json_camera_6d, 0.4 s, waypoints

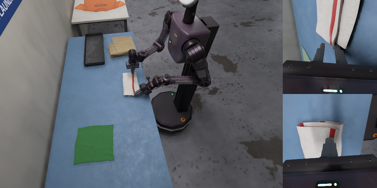R -80 -197 1473, -4 61 79, 98 -13 14, 0. L -42 4 1349, -80 47 37, 57 41 71, 26. Base. Camera 1105, 0 -60 -80
{"right": {"position": [-0.080, -0.197, 1.473], "rotation": [-0.186, -0.782, 0.595, 0.982, -0.126, 0.141], "gripper": 0.000}, "left": {"position": [-0.042, 0.004, 1.349], "rotation": [-0.179, -0.781, 0.598, 0.571, 0.413, 0.710], "gripper": 0.026}, "base": [0.000, 0.000, 0.000]}

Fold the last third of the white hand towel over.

{"right": {"position": [-0.080, -0.197, 1.473], "rotation": [-0.186, -0.782, 0.595, 0.982, -0.126, 0.141], "gripper": 0.000}, "left": {"position": [-0.048, 0.005, 1.347], "rotation": [-0.179, -0.778, 0.602, 0.551, 0.427, 0.717], "gripper": 0.026}, "base": [0.000, 0.000, 0.000]}
